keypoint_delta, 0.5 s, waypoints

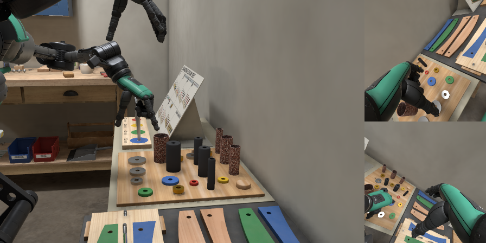R -110 30 832, 0 100 0, 99 0 12, 96, tips 15 -12 123, 21 106 124, 4 106 125, -13 107 122, -28 104 102. L -122 273 926, -2 99 -11, -95 1 30, 72, tips 15 12 123, 16 -106 124, 6 -44 75, -10 -40 67, -21 -39 60. Base. Camera 445, 0 27 96, 100 -1 0

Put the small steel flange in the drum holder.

R500500500 L495519492495498499494500494t500500500i500500500m500500500r500500500l500500499 B500500500
